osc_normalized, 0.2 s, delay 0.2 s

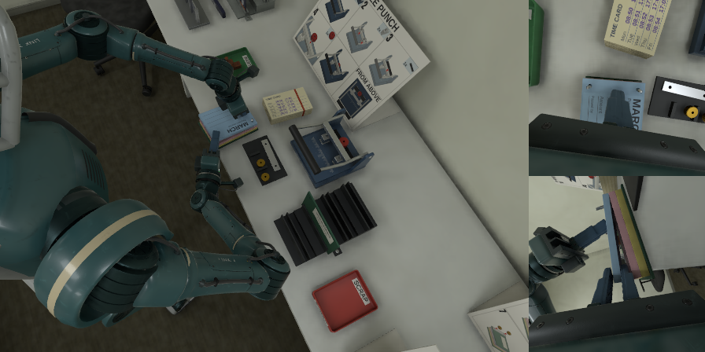R 438 -32 848, 84 54 -6, -7 1 -100, 15. L 553 -38 855, 25 -14 -96, -49 -87 0, 0. Base. Camera 113 -405 1745, 33 19 -93, 61 -79 5

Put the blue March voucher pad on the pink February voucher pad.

[-0.126, 0.021, 0.001, 0.000, 0.000, 0.000, 0.74, 0.000, 0.000, 0.000, 0.000, 0.000, 0.000, 0.99, 0.000, 0.000, 0.000]
